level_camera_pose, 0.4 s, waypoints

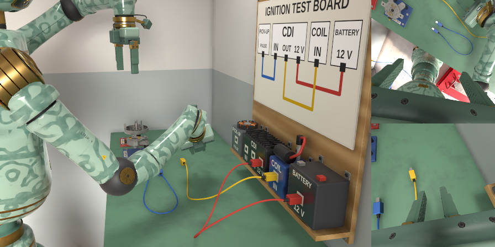R 38 398 1116, 10 68 73, 96 -26 12, 28. L -182 115 1073, 0 100 0, 51 0 -86, 110. Base. Camera 1291, 0 26 96, 100 1 0
R510600529510568573596474512028 L454529518500600500551500414110 B500500500

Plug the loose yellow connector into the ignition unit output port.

R502608541474571566593499537028
